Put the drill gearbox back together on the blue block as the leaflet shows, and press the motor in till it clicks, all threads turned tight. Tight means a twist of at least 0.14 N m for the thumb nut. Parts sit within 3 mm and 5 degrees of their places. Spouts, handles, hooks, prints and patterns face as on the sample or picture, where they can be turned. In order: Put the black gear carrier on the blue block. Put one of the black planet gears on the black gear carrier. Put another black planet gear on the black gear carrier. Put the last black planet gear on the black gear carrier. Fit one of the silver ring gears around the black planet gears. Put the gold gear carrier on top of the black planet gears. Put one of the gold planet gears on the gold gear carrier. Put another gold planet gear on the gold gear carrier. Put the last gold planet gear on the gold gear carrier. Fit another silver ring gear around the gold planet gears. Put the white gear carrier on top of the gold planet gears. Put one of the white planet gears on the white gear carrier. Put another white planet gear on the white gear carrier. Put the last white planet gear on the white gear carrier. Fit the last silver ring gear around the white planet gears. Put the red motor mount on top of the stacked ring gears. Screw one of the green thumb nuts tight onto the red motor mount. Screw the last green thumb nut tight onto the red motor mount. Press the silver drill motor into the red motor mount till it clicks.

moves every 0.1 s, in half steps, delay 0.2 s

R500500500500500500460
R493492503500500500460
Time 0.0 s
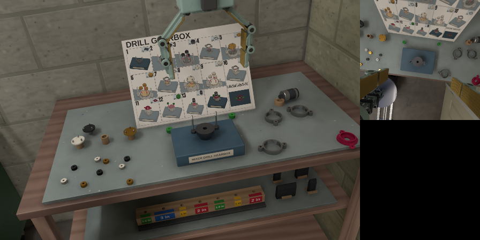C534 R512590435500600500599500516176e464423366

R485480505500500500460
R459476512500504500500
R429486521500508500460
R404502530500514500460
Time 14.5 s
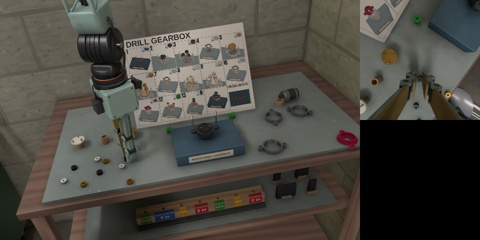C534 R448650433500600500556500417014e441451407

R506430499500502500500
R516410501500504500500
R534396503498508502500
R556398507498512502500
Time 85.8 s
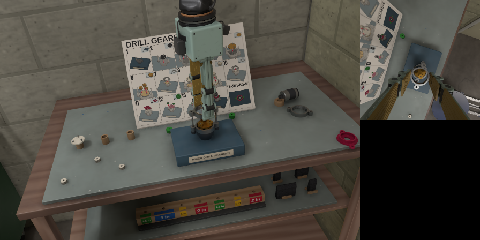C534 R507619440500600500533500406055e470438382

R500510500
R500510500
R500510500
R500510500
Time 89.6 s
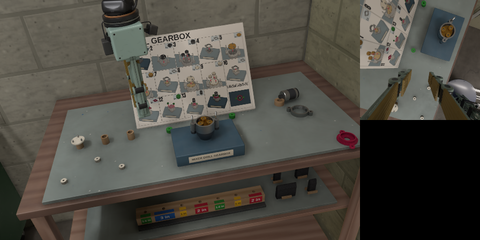C534 R458616445501600500533499406055e441430388

R375512514
R375514514
R375518514
R381534514
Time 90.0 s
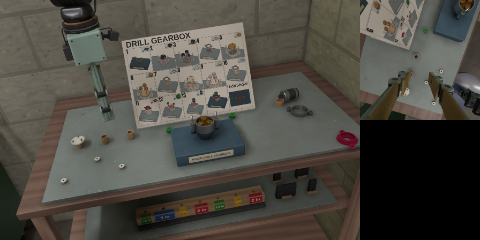C534 R432619448502600500533499405055e425431392

R393552514
R422566511
R454572505
R481562504
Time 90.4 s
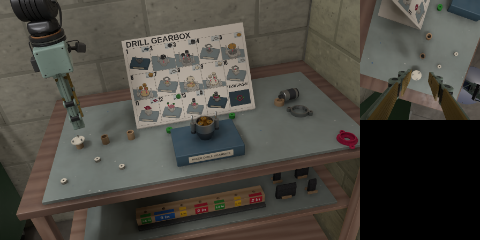C534 R408627451502600499533499406055e408435398

R493544503
R498520500
R500508500
hold
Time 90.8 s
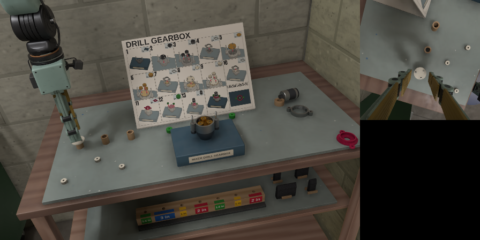C534 R403639452500600499533499406055e404445407

hold
R502510500
R502520500
R502524500
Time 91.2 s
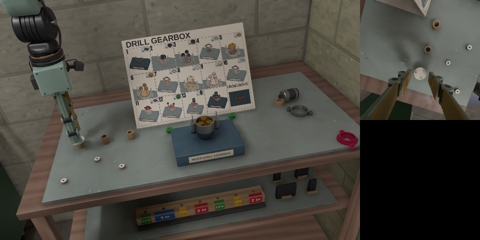C534 R403639452500600500533500406055e405445407

R500518500
R500508500
R500502500
R500500500
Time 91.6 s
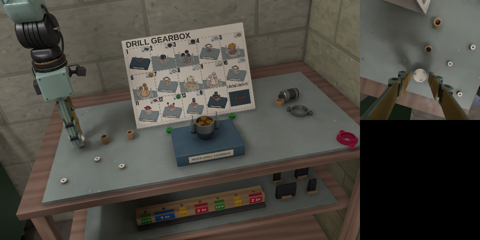C534 R404644452500600500533500406055e405448410

R500502500500500498482
hold
R500500500
hold
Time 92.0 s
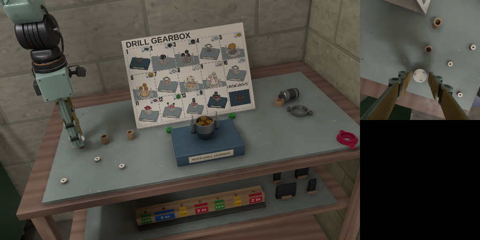C534 R404644452500600500533500406048e405449410

hold
R500500500500500500493
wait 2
R500482500
R502460500
R513432498
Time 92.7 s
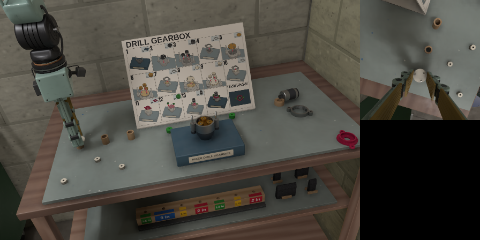C534 R404644452500600500533500406041e404449410

R529418496
R560418493
R587432491
R609454486
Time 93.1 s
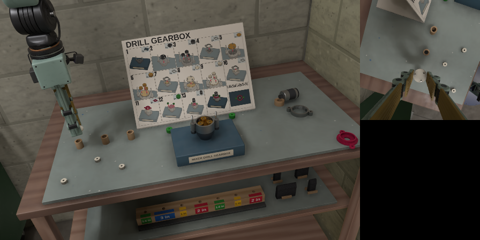C534 R405634452501600501533501406041e406439402

R619470484
R623482485
R625486486
R623486485
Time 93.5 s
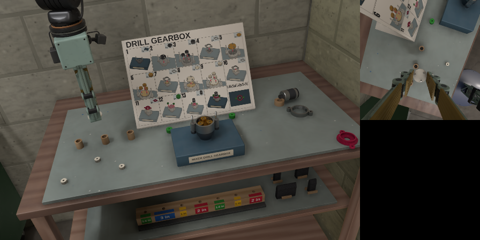C534 R428619449499600501533501406041e422431393

R625486488
R625486486
R623488485
R623486485
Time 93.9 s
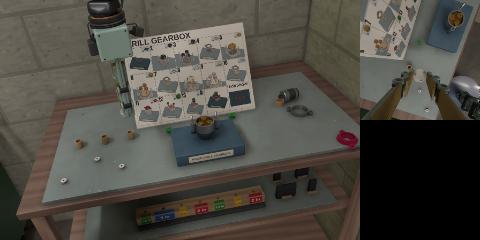C534 R454616446498600500533501406041e438430388

R623488485
R627488486
R623494485
R608506488
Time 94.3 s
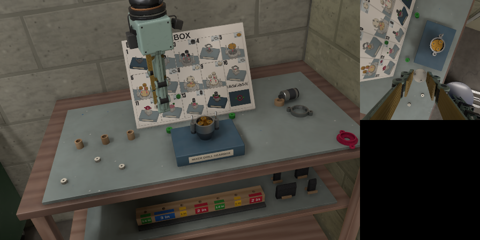C534 R480613443499600500533501406041e453431383

R589522491
R556540495
R525552497
R506548499
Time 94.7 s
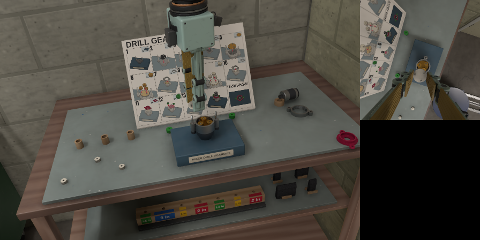C534 R503614440498600500533501406041e467435380

R500534500
R498516500
hold
hold
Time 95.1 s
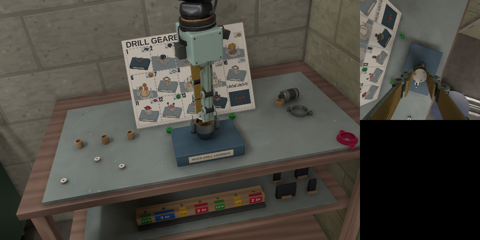C534 R507622440500600500533500406041e471440384

hold
hold
R500504500
R500506500
R500508500500500502500
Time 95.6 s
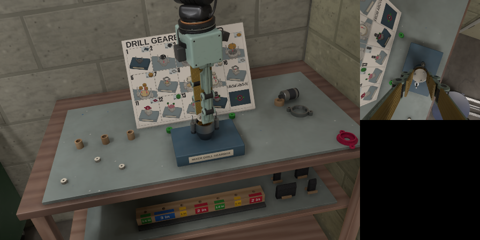C534 R507623440500600500533500406041e471440385

R498508500
R500508500
R500508500
R500508500
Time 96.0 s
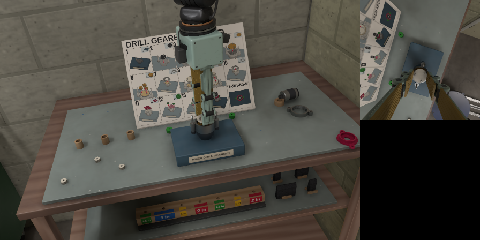C534 R507625440500600500533500406041e472442385

R500508500
hold
hold
hold
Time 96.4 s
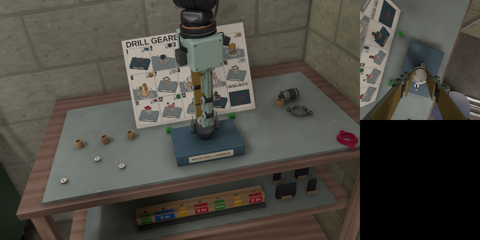C534 R507626440500600500533500406041e472443386

R500502500500500500510
R500502500500500500506
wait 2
R500500500
R500484500
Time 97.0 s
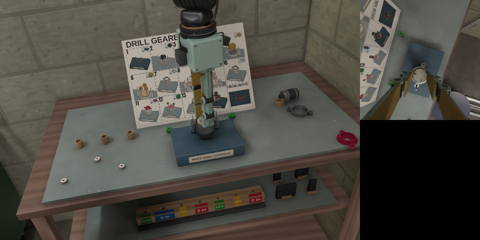C534 R507626440500600500533500406048e473443386

R498464500
R492450498
R480448496
R452464487
